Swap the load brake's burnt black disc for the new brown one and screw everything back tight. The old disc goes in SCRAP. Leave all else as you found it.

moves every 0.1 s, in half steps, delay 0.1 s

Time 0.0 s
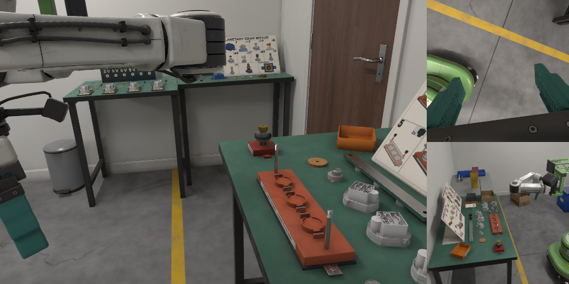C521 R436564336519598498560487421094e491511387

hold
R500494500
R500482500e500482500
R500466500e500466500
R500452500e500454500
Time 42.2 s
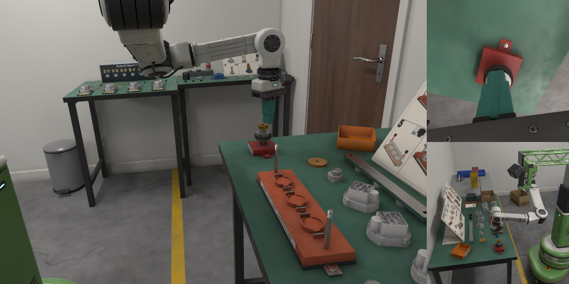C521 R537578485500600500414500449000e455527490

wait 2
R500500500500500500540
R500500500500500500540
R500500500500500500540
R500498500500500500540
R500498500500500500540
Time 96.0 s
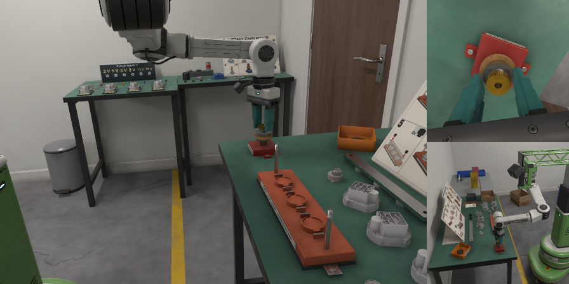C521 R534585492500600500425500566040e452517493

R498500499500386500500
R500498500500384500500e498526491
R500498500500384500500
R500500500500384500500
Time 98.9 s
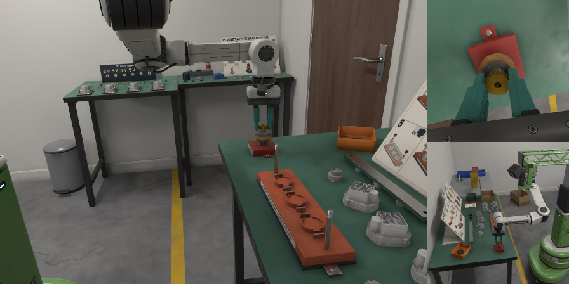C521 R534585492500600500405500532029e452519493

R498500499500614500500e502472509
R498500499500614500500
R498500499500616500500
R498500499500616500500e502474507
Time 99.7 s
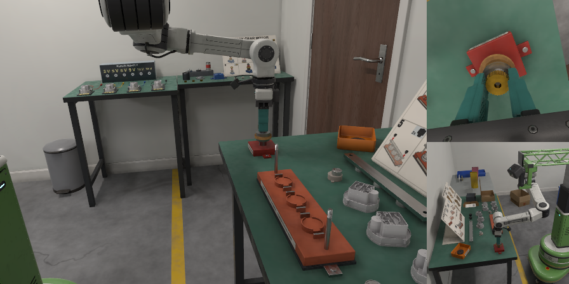C521 R534585491500600500532500595029e454509496

R498500499500616500500
R498500499500616500500e501480504
R498500499500616500500
R498500499500616500500
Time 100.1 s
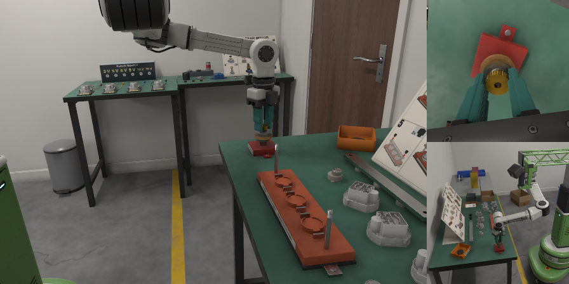C521 R534585491500600500595500530029e455505497

R498500499500616500500e503482503
R498500499500614500500
R500500500500614500500
R500500500500616500500e501484502
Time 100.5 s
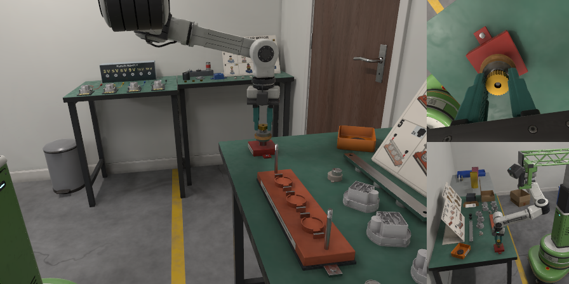C521 R534585491500600500591500459029e456502497

R500500500500608500500
R500500500500570500500
hold
hold
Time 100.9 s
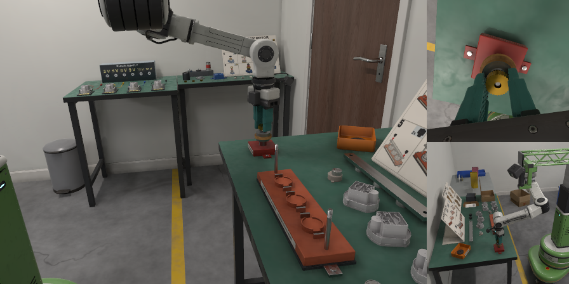C521 R534585491500600500550500413029e456501497

hold
R500500500500500500511
hold
hold
hold
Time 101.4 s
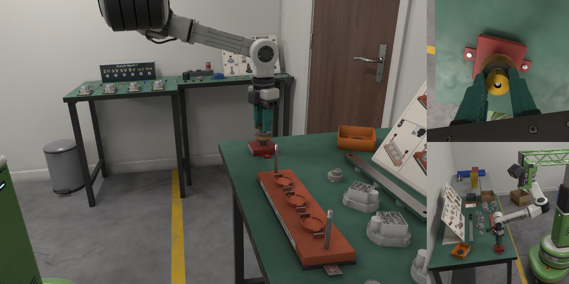C521 R534585491500600500550500413040e456501497

hold
hold
R500498500500476500500
R500498500500432500500e498504499
R498500499500398500500
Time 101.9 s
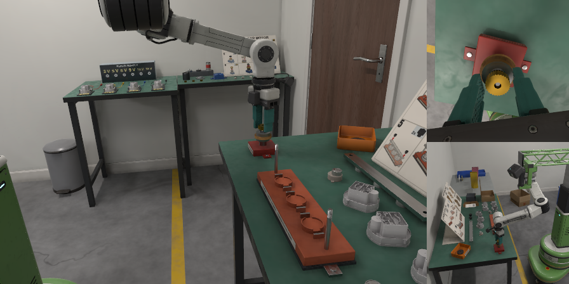C521 R534585492500600500561500420040e456501497

R498500499500386500500e494510498
R501500498500384500500
R502498499500384500500
R500500500500384500500e499514498
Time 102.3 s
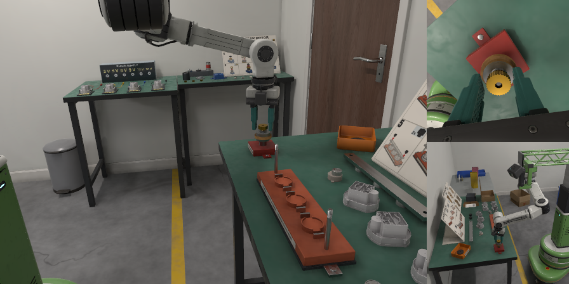C521 R534585491500600500600500500040e455504497

R500500500500384500500
R500500500500384500500
R498500499500386500500e495516496
R498498499500386500500
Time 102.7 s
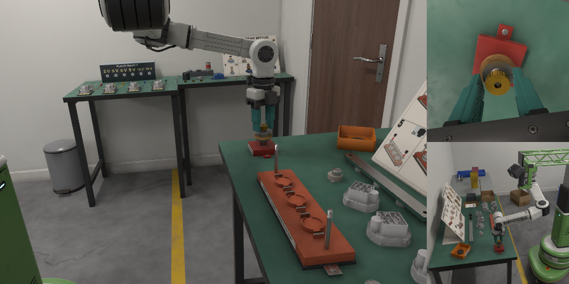C521 R534585491500600500574500567040e454508496

R500498500500384500500
R500500500500384500500e497520495
R500500500500384500500
R500500500499386502500
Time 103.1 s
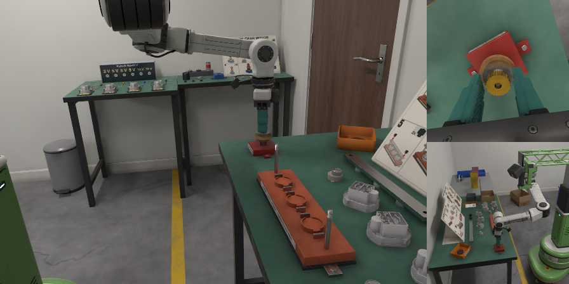C521 R534585492500600500500500600040e453512495

R500500500500386500500e497520495
R500500500500384500500
R501498498500384500500
R500500500500384500500e498528491
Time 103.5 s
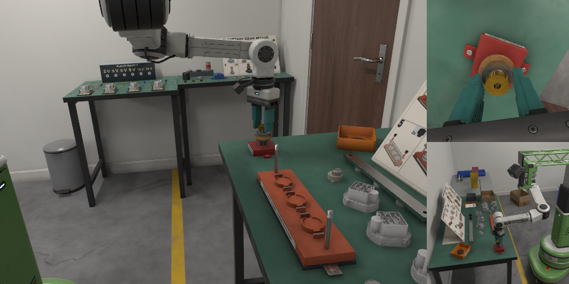C521 R534585491500600500419500558040e452517493

R500500500500384500500
R500500500500384500500e496526491
R501500498500386500500
R500498500500386500500
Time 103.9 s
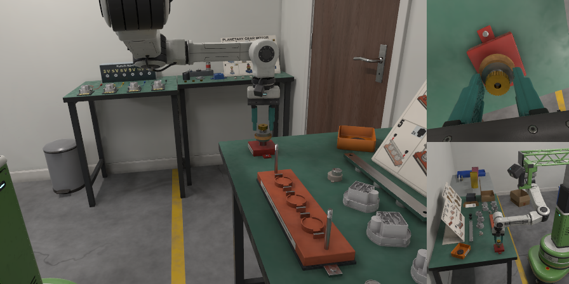C521 R534585491500600500401500489040e452523491

R498500499500384500500e497532487
R498500499500384500500
R500498500500386500500
R501500498500410500500e501528488
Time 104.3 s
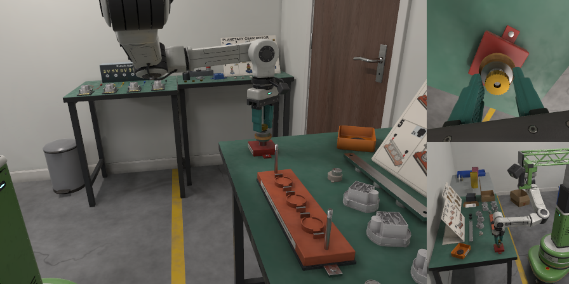C521 R534585492500600500442500419040e452531488

R500500500500454500500
hold
hold
R501500498500500500460
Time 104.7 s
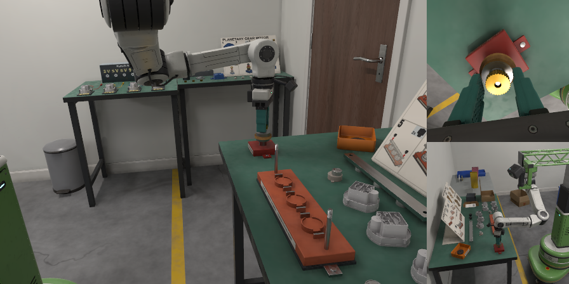C521 R534585492500600500469500405040e452532487

hold
hold
hold
hold
hold
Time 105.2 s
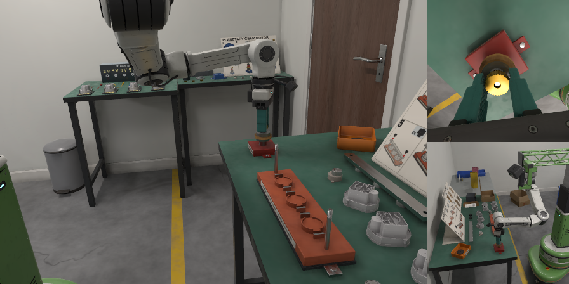C521 R534585492500600500469500405030e452532487

hold
hold
R500500500500526500500
R500500500500570500500
R500500500500602500500e498464516
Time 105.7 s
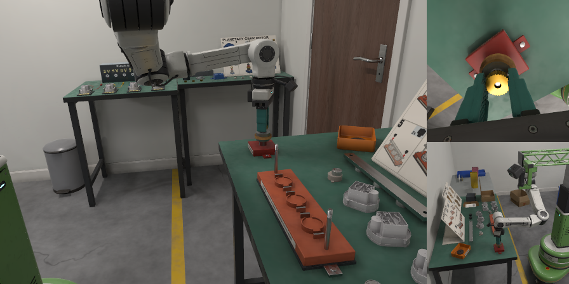C521 R534585492500600500457500410029e452531488

R500500500500614500500
R500500500500616500500
R498500499500616500500e501468513
R498500499500616500500
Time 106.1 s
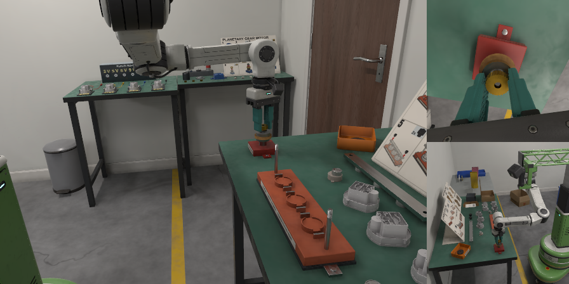C521 R534585492500600500402500480029e452523491

R498500499500616500500e501466513
R499500498500614500500
R498500499500614500500e502472509
R498500499500616500500
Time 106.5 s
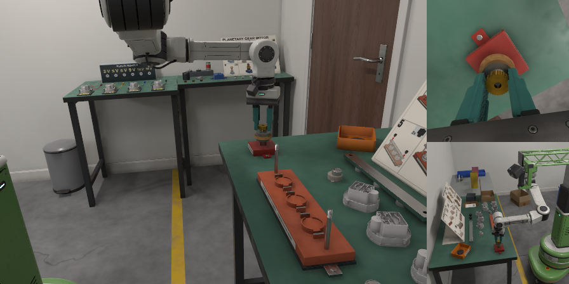C521 R534585492500600500414500550029e452517494

R498500499500616500500e502470509
R498500499500616500500
R498500499500616500500
R498500499500616500500e505476505
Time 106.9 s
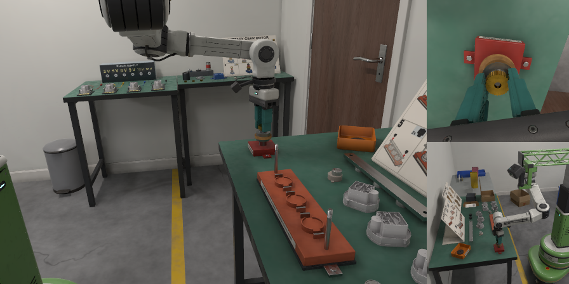C521 R534585492500600500480500598029e453512495

R498500499500614500500
R498500499500614500500
R498500499500616500500e501480504
R498500499500616500500
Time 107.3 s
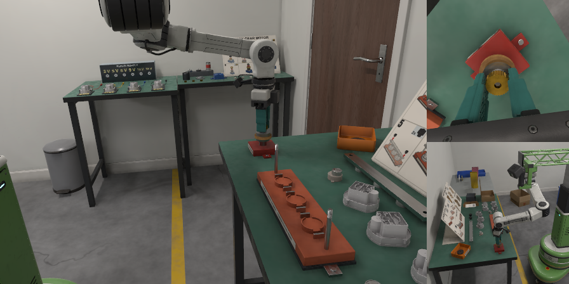C521 R534585491500600500559500581029e454507496

R498500499500616500500
R498500499500616500500e505480504
R498500499500616500500
R498500499500614500500
